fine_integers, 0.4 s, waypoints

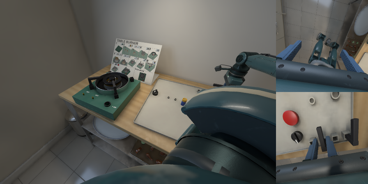R 119 -748 935, 2 0 -100, 41 -91 1, 22. L 309 251 1210, 0 0 -100, 34 -94 0, 110. Base. Head -41 40. Camera 94 -56 1335, 58 -50 -64, -65 -76 0
11869,-74835,93508,30660,6587,257,2245,30929,25105,121023,-30922,-5424,-66,11000,0,0,0,-7134,6971

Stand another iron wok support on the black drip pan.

11869,-74834,92808,30752,6456,165,2245,30937,25097,120989,-30944,-5383,-45,11000,26,5,0,-7132,6970
